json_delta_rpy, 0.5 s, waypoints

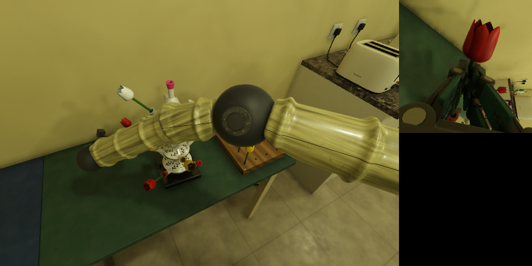R 1017 -210 124, 22 -89 -39, -50 -45 74, 5. Base. Camera 506 109 706, 38 -58 -72, -82 -57 3

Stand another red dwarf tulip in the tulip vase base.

{"arm": {"position": {"x": -30.1, "y": -5.7, "z": -23.5}, "rotation": {"roll": 0.2, "pitch": 0.1, "yaw": -0.2}, "grip": 0.00}}
